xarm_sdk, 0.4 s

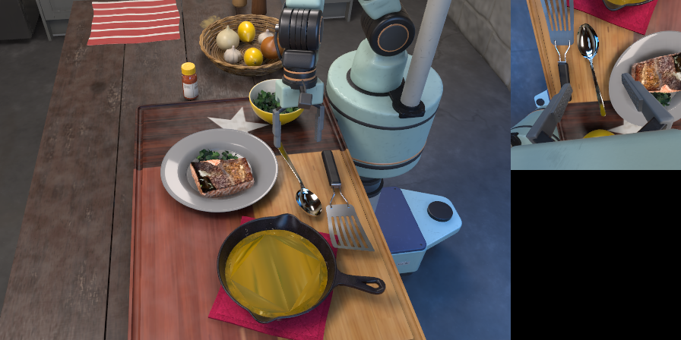R 364 403 1087, 1 25 -97, 99 11 4, 80. Camera 576 1162 1785, -11 -69 -71, -99 15 1
arm.set_servo_cartesian([363.8, 403.5, 1086.5, 177.8, -14.5, 96.9])
arm.set_gripper_position(845)

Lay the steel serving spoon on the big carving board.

finish()
